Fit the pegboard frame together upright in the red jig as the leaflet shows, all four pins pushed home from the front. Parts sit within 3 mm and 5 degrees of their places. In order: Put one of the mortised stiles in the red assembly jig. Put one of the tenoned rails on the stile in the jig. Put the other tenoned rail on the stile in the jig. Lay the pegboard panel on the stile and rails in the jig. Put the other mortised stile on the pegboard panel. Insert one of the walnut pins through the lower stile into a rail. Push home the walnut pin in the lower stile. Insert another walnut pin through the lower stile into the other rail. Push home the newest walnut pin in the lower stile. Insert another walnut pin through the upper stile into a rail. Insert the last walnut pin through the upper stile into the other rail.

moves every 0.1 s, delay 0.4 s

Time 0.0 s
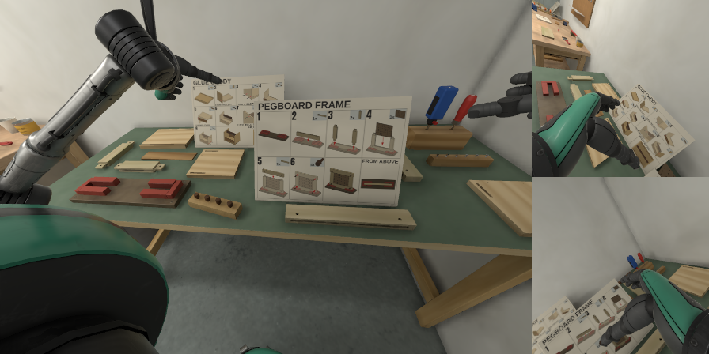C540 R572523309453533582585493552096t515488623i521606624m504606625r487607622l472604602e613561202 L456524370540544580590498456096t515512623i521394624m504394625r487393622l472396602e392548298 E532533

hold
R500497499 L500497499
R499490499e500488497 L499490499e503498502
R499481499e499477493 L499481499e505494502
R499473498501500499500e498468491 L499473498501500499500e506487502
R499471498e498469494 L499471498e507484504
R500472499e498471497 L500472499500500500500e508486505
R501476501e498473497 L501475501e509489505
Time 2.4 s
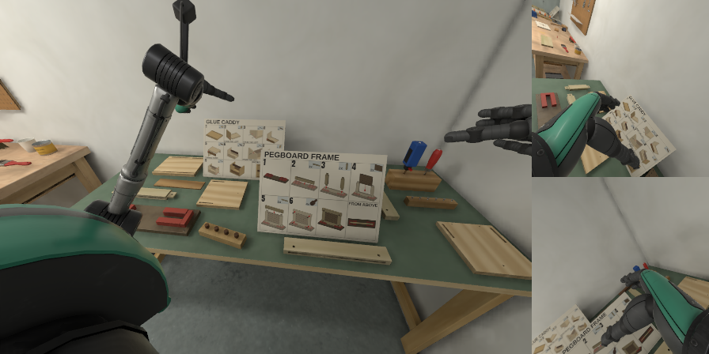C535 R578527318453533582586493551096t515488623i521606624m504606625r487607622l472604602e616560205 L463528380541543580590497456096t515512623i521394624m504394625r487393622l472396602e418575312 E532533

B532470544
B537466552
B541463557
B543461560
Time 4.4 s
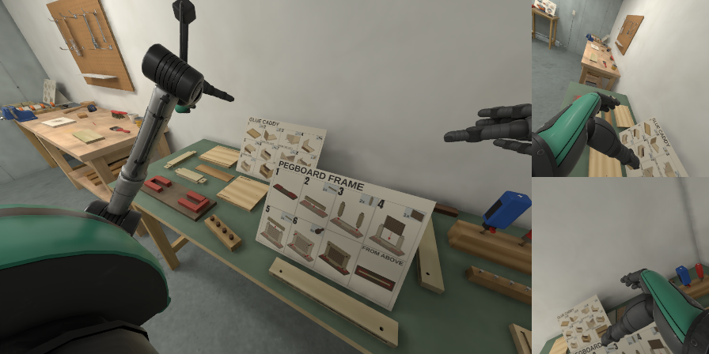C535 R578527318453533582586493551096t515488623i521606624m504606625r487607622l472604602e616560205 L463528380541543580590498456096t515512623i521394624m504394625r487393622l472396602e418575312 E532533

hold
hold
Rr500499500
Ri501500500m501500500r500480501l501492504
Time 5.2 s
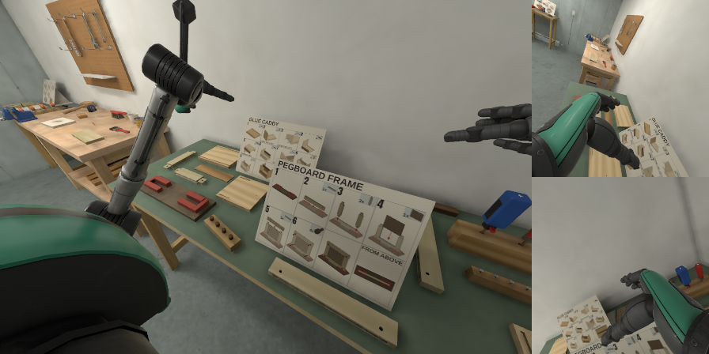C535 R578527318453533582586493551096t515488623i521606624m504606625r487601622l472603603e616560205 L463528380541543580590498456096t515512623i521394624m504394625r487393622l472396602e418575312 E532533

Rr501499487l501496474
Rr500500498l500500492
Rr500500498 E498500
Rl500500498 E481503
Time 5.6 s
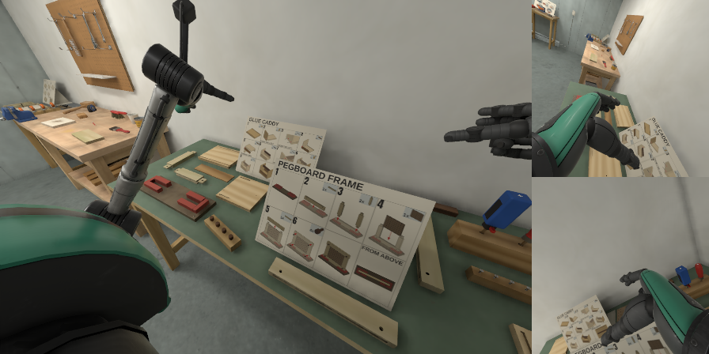C535 R578527318453533582586493551096t515488623i523606624m506606625r490540571l479538571e616560205 L463528380541543580590498456096t515512623i521394624m504394625r487393622l472396602e418575312 E532533

E452508
Rr500500498l500500498 E419514
Rl500500498 E397518
E395519
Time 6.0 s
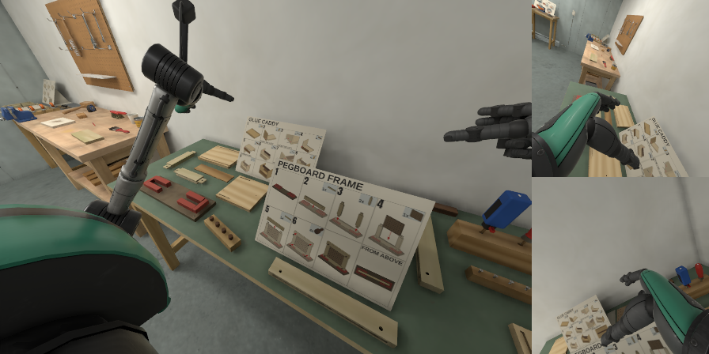C535 R576527319452533581585493553096t515488623i523606624m506606625r490540568l479538563e616560206 L461528379540543581590498457096t515512623i521394624m504394625r487393622l472396602e417575311 E531534

E415515
hold
hold
hold
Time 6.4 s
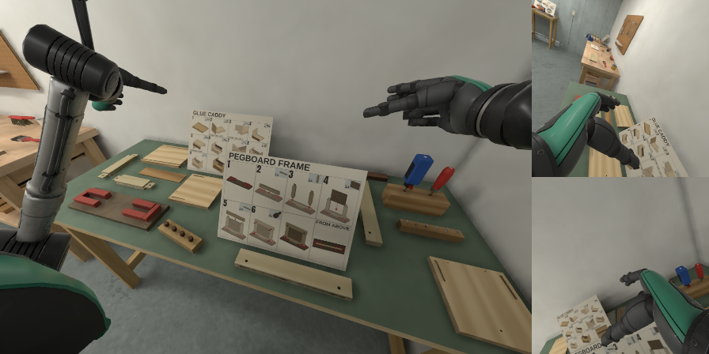C539 R539525341426533559561493579096t515488623i523606624m506606625r490540566l478539561e616558250 L410526357509543590600498492096t515512623i521394624m504394625r487393622l472396602e393573278 E510537

hold
hold
hold
hold
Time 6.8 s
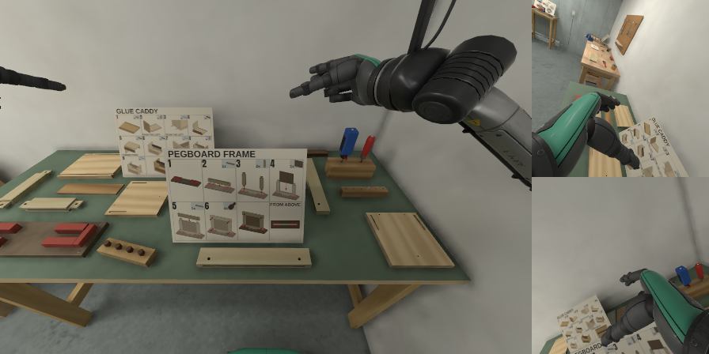C541 R519524347417533545546493589096t515488623i523606624m506606625r490540566l478539560e611558271 L389525339493543590600498509096t515512623i521394624m504394625r487393622l472396602e386573258 E500539

R511495504497495505500t500504501i501493501m500496500 L499502498499503500500
R522491507493489510500t500510501i501487501m500490500 L497504496499506500500
R528489509492487513500t500511501i500486501m500488500 L496505495499508501500
R527490508493487514500t500512500i500495500m500488500 L497504495499508501500
R523494509493488514500t500505500i500496500m500495500 L497504495499507501500
R520498509493488515500i500501500m501500500 L496505496499507501500
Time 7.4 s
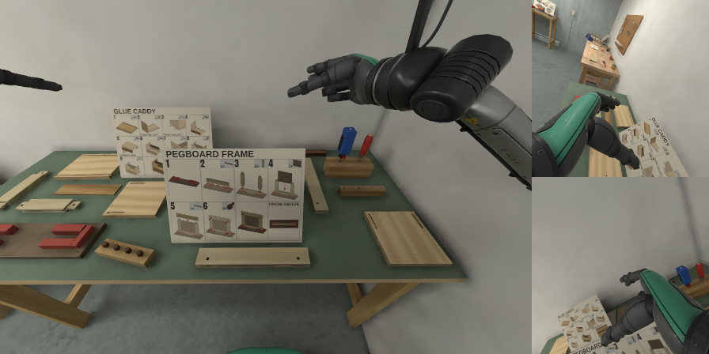C541 R521523348414531541542498591096t515490624i524601625m506604625r490540566l478539560e614556267 L388526338495544590600498507096t515512623i521394624m504394625r487393622l472396602e386574256 E500539

R518501509493489516500t500509501i500494500m500496500l500501498 L495506496499507501500
R518503509494490516500t500502500i500499500m500498500l500500499 L496505496499508501500
R516504508494491517500t500507500i500497500m500496500 L497504495498508501500
R515505507494491518500t500497500i500501500m500499500 L497505495498507500500
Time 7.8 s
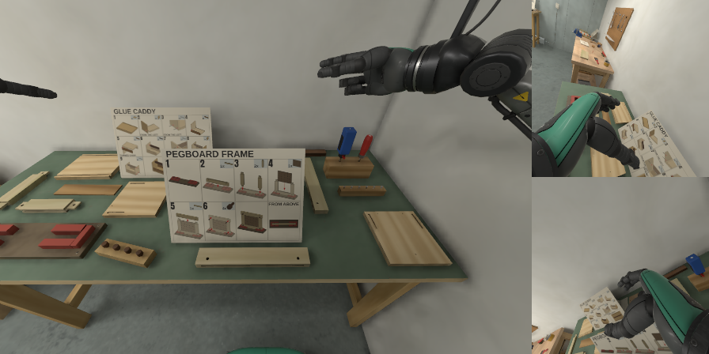C541 R530520350404517521523514596074t515502624i524591626m506592625r490540566l478539560e617556261 L387528337504545589600499496096t515512623i521394624m504394625r487393622l472396602e387579252 E500539

R513506507494492518500i500501500 L497505496499507500500
R512508508495493518500t500497500m500501500 L497506496499507501500e504508491
R511508507495494518500 L497506496499507501500e503507491
R511509506494495518500 L497506495499507501500
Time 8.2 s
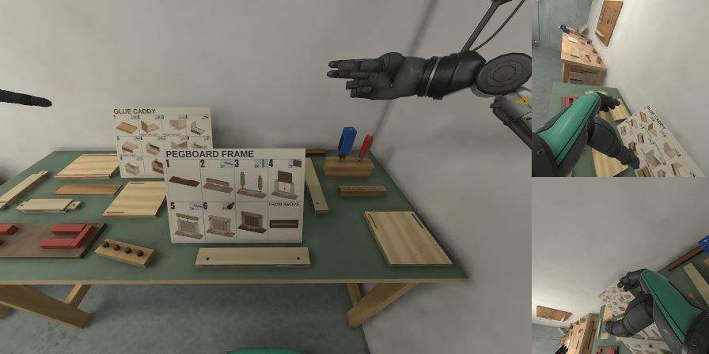C541 R537520353400495506505526597066t515508625i524588626m506589625r490540566l478539559e615563260 L386530335513547587599500485096t515512623i521394624m504394625r487393622l472396602e389583249 E500539

R510509506494496519500 L498506495499508501500
R510510506494497519500 L499506495498508501500
R509510506494497519500 L499507496499507500500
R508510506494498519500 L498507496499507500500
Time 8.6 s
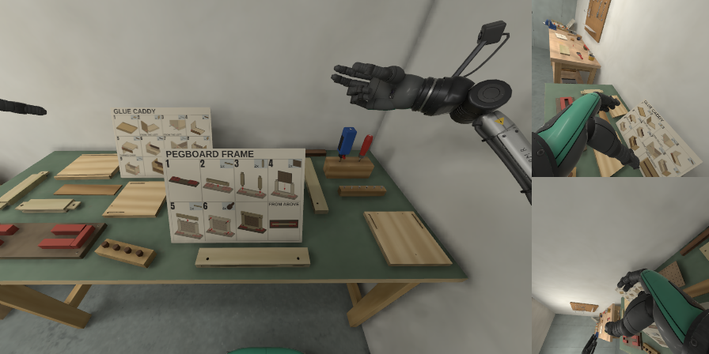C541 R542522356405470498488532594070t515505625i524589626m506589625r490540566l478539559e609572261 L385533333522549585597500475096t515512623i521394624m504394625r487393622l472396602e391586246 E500539

R507511506494499519500 L499507496499507501500
R507512505494499519500 L499507495499508501500
R506512505493500519500 L500507495499508501500
R505512505493501519500 L501508496499507500500
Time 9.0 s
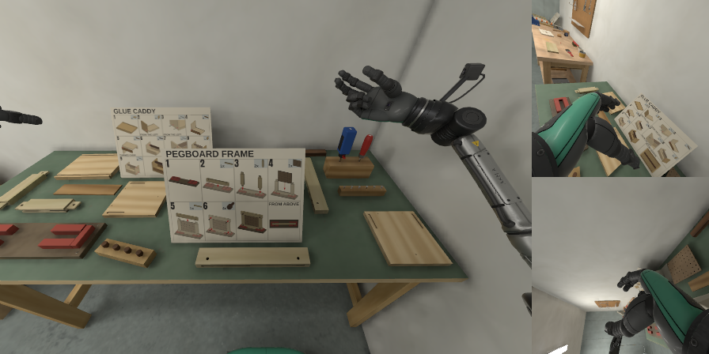C541 R547525358416446497475535590070t515505625i524589626m506590625r490540566l478539559e602582261 L385535331530550581594501465096t515512623i521394624m504394625r487393622l472396602e393589244 E500539

R505512504493501519500 L501508496498507501500
R505512504492502519500 L501509496498508501500
R504513504492502519500 L501509496499508501500
R504513504492503518500 L502509496499507500500
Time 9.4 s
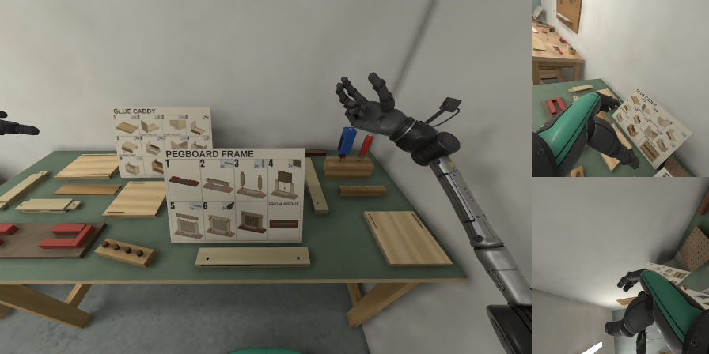C541 R550529361433425503465535587070t515505625i524589626m506590625r490540566l478539559e595590258 L385539329538552577589502455096t515512623i521394624m504394625r487393622l472396602e396591242 E500539

R503514504491503518500 L503509496499507500500
R503513504490503518500 L503510496498508501500
R502514504490504517500 L504511496498508501500
R502514504490504517500 L504510496499507501500
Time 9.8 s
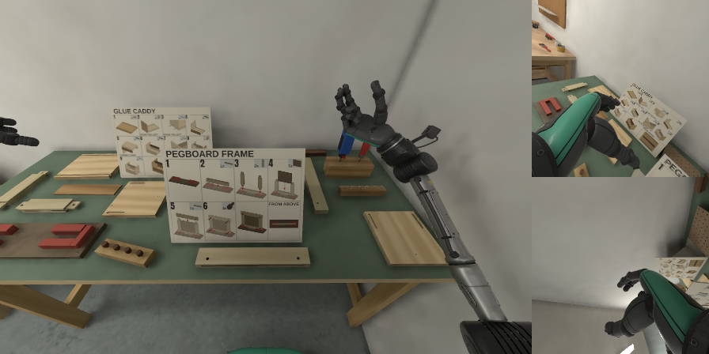C541 R554534363456411513458533584070t515505625i524589626m506590625r490540566l478539559e586598254 L386542327545554571584502445096t515512623i521394624m504394625r487393622l472396602e397593240 E500539

R501514503490504516500 L505511496499507501500
R502514503489504516500 L505511496499508501500
R501514503488504516500 L505512496498508500500
R501514503488505516500 L506511496499508500500
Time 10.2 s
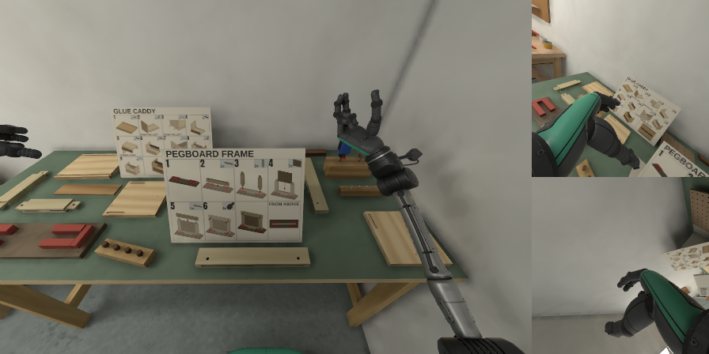C541 R556539365479406527454534582070t515505625i524589626m506590625r490540566l478539559e578603250 L387547325552556565578501437096t515512623i521394624m504394625r487393622l472396602e399595239 E500539

R500515503487505515500 L507512496499507501500
R501515504487504515500 L507513496499507501500
R501516504487504514500 L507513496498508501500
R501516503487504514500 L508513496498508500500
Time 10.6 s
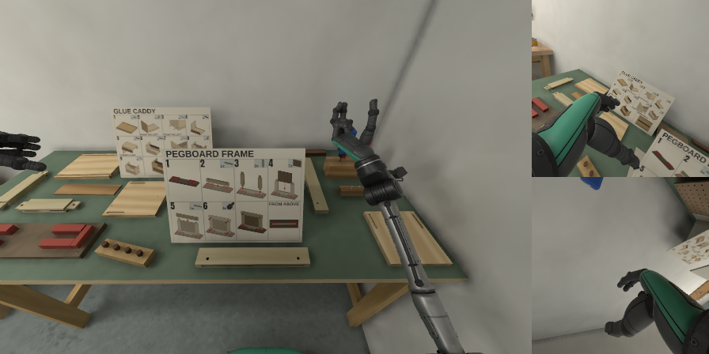C541 R557545367503409542450535579070t515505625i524589626m506590625r490540566l478539559e572606246 L390552324558557558570500429096t515512623i521394624m504394625r487393622l472396602e401596237 E500539

R500516503486504514500 L508514497499508500500
R499515504485504514500 L509514496499507501500
R499516504485503514500 L509514496499507501500
R500516504485503513500 L510514496498508501500
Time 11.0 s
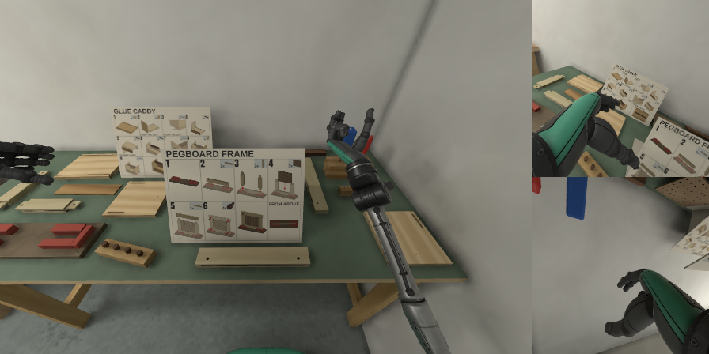C541 R559552369524421557448539576070t515505625i524589626m506590625r490540566l478539559e569607244 L393557322563559550562500422096t515512623i521394624m504394625r487393622l472396602e403598235 E500539

R500517504485503513500 L511515497498508501500
R500516504485502513500 L511515496499508501500
R499517504484501513500 L511516496499507500500
R499517504484501512500e497497510 L511516496499507500500
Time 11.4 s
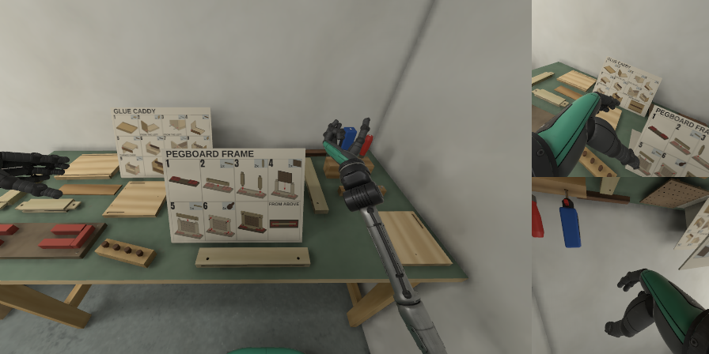C541 R559560371541440569443543570070t515505625i524589626m506590625r490540566l478539559e570607245 L397563320568560543554499416096t515512623i521394624m504394625r487393622l472396602e406600232 E500539

R499518504484501512500e494498511 L512516496498508501500
R499518505484501512500e495497512 L512516496499508501500
R499519505484500512500 L512517497499508501500
R499518505484500513500 L513516497499507501500
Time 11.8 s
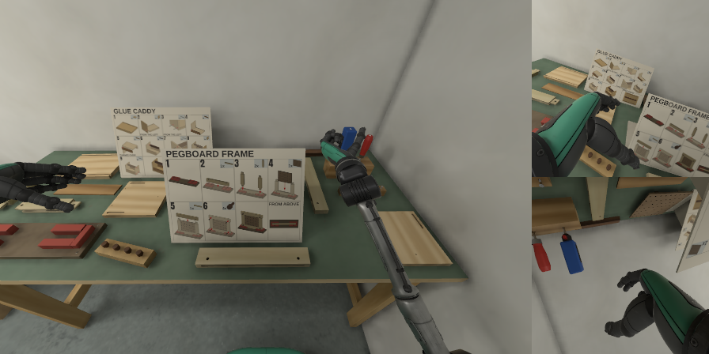C541 R560567373551465578437546562070t515505625i524589626m506590625r490540566l478539559e570606249 L401569318571561534545498410096t515512623i521394624m504394625r487393622l472396602e409601230 E500539

R499520504483499513500 L513516496498507501500
R499520505483499512500 L514517496498507500500
R499520505484498512500 L513517497499507500500
R499521505484498512500e511491516 L513517497499507501500
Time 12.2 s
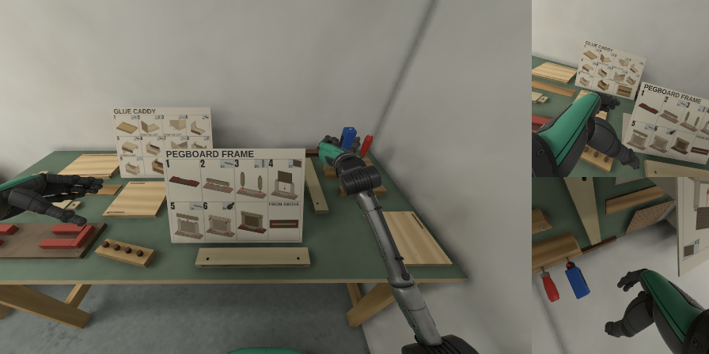C541 R559576376555492583429547552070t515505625i524589626m506590625r490540566l478539559e568604254 L406576316574563525534497406096t515512623i521394624m504394625r487393622l472396602e412603227 E500539

R499522505484497512500e513490515 L513516496499508501500
R499522506484497512500 L514516496499507501500
R498522506485496513500 L514516497499507501500
R497524506485495513500 L514517497499507501500
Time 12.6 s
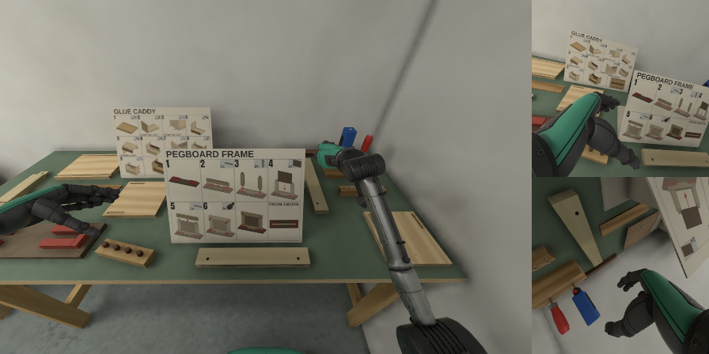C541 R559586378553520583420544540070t515505625i524589626m506590625r490540566l478539559e570602260 L412583315575564517525496403096t515512623i521394624m504394625r487393622l472396602e414604224 E500539

R498525505485495513500 L513517497499507500500
R498525506485495513500 L513516497499506500500
R497527506486494513500 L514516497498507501500
R496529506486494514500 L514516496498507501500
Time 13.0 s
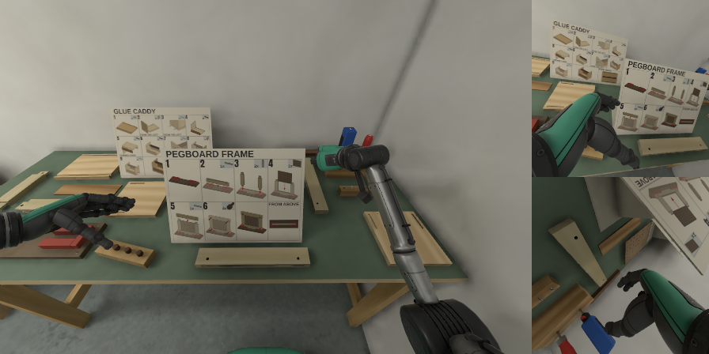C541 R557596380543546578411537527070t515505625i524589626m506590625r490540566l478539559e571598266 L417590313576565508515494401096t515512623i521394624m504394625r487393622l472396602e416604222 E500539

R494532506487494514500 L514517496499507501500
R492535506487493514500 L514517497499506500500
R491537506488493514500e499484519 L514516497499506500500
R492534506489494513500e500481521 L513515497499506501500
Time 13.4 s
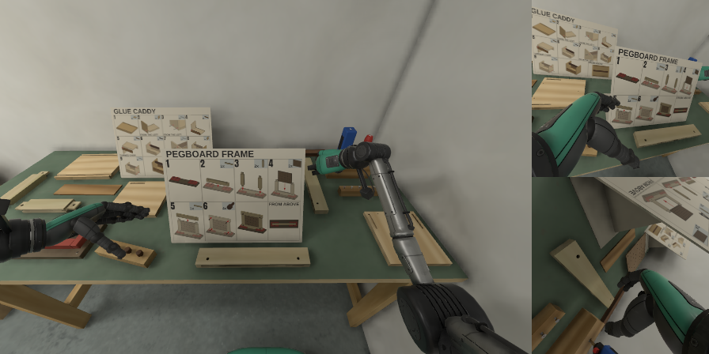C541 R556608382526568569404524513070t515505625i524589626m506590625r490540566l478539559e570594272 L423597311575566499505492400096t515512623i521394624m504394625r487393622l472396602e418605220 E500539

R497522504493496508500 L508510498
L503504499500502500500
hold
hold
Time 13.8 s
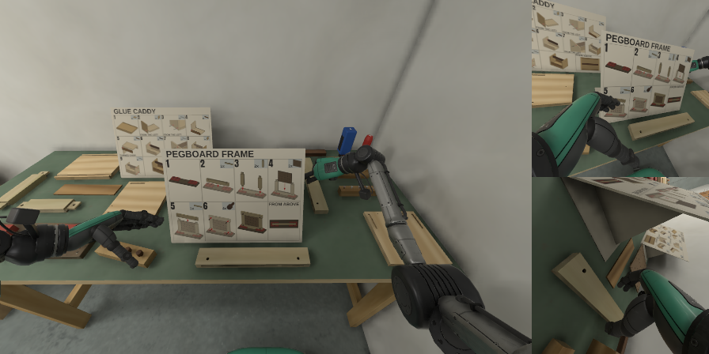C541 R551624385505582557400505501070t515505625i524589626m506590625r490540566l478539559e570588279 L429604309575566491496491400096t515512623i521394624m504394625r487393622l472396602e420605218 E500539

L500499500
R500500500
hold
L500499501
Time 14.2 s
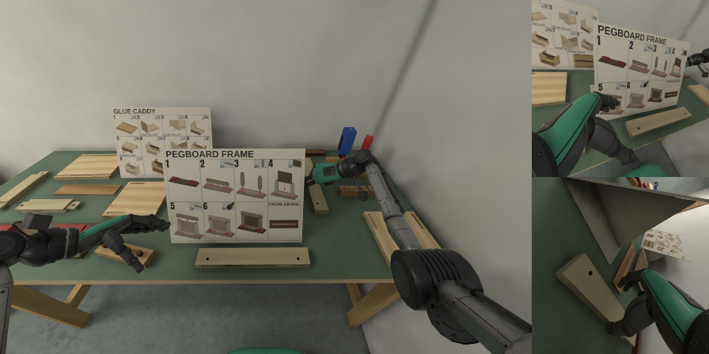C541 R551627385499585553400500498070t515505625i524589626m506590625r490540566l478539559e569586281 L430606309574566489493491401096t515512623i521394624m504394625r487393622l472396602e420605218 E500539

hold
L500499500
hold
hold
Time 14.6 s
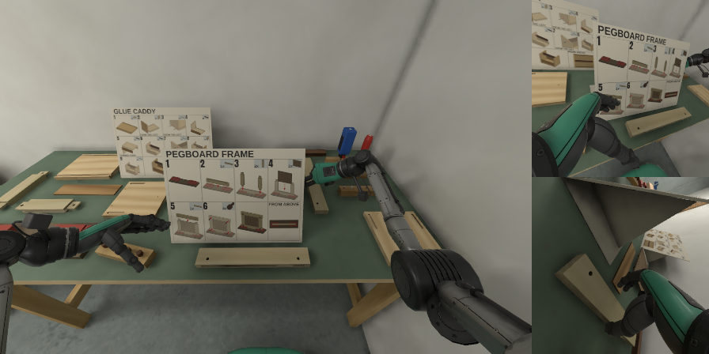C541 R551628385500585553400500499070t515505625i524589626m506590625r490540566l478539559e569586281 L430606309574566489494491401096t515512623i521394624m504394625r487393622l472396602e420605218 E500539

R501507503499501501500
R503515506499502501500
R502519505
R501518502
R501511501
R501504500
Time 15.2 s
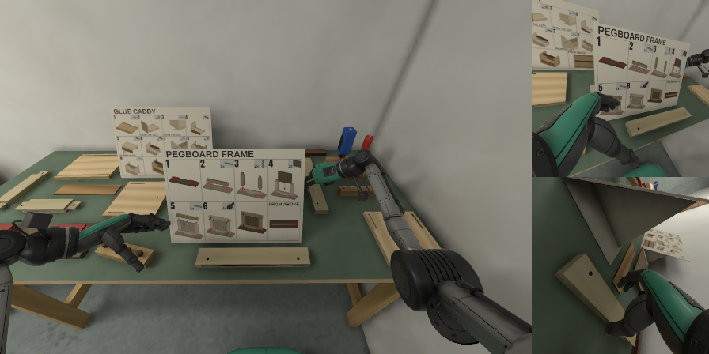C541 R551629386499585553400500499070t515505625i524589626m506590625r490540566l478539559e569585282 L430606309574566489494491401096t515512623i521394624m504394625r487393622l472396602e420605218 E500539

hold
hold
Rt500504500i500496500m500495500
hold
